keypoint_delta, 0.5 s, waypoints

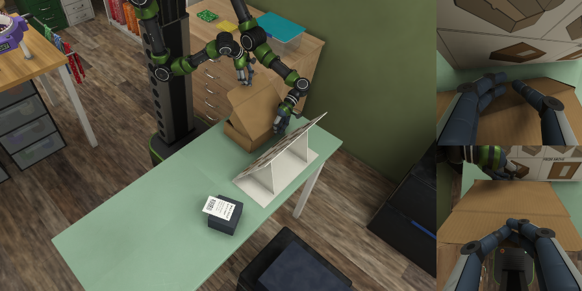R 166 951 1185, 34 90 -28, -63 -1 -78, 0, tips 0 -5 145, 12 4 146, -12 3 146. L 318 1136 1051, -23 90 -38, -70 -43 -58, 8, tips 0 13 145, 12 -12 147, -12 -12 147. Base. Camera 1204, 2 77 64, 100 -2 0

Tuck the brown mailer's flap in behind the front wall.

R487529514t500501500i500499499m500498499 L500500500503502502497498497t500500500i500500500m500500500 B500500500
